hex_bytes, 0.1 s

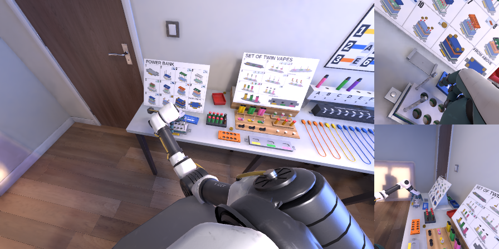R -61 605 533, 0 100 1, 20 -1 98, 70, tips 15 -11 123, 16 105 124, 6 43 77, -10 41 63, -21 39 58. Base. Head -32 47. Camera 646, 1 75 66, 100 -2 0

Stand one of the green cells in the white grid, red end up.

80080080080080080040D8008008008008008008008008008007FE80C800800800800800800800800
